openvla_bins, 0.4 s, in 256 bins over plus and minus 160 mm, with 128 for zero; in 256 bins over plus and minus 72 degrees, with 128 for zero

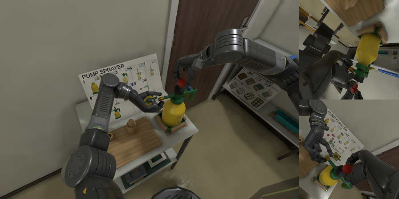R 134 -77 592, -3 64 77, -64 -60 48, 29, tips 16 24 124, 24 68 125, 7 68 125, -10 43 56, -22 42 51. L 44 -3 633, 94 -24 24, -23 -97 -7, 22, tips 15 -28 125, 24 -65 125, 6 -66 125, -10 -40 66, -22 -39 59. Base. Camera 703, 3 -64 -76

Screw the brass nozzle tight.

128 128 128 128 128 128 37 128 128 128 128 128 128 128 128 128 128 128 128 128 128 128 128 128 128 128 128 128 0 128 122 128 128 134 128 128 135 128 128 128 128 128 128 128 128 128 128
